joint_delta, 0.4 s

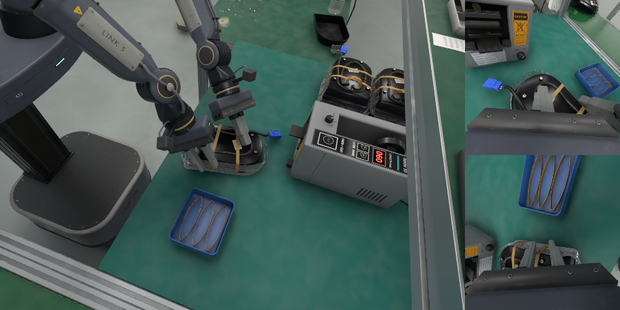R joints -29 73 -21 77 -51 19 -40, 641 -40 40, 51 -10 -86, -83 -33 -45, 26. L joints 16 74 26 71 -25 3 -24, 708 54 58, 60 -50 -63, -50 -85 19, 0. Torso joints 527. Camera 779 -365 599, -13 55 -82, 94 34 7

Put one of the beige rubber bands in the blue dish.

R503500506497503503496474 L496508492490503511504501 T499
